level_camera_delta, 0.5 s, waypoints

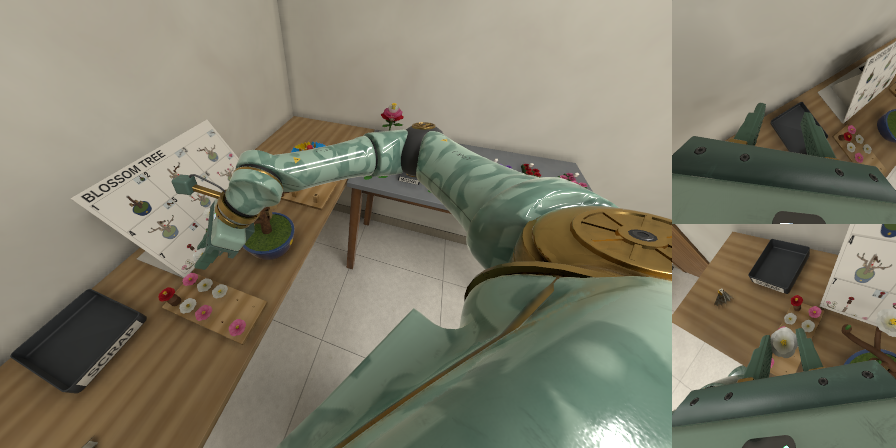R -260 369 249, -67 72 -20, -28 0 96, 33. L -670 250 52, -31 67 67, 90 0 43, 50. Base. Head -40 48. Camera 592, 0 75 67, 100 0 0

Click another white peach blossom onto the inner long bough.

R541430618500505500499 L500500500 B500500500
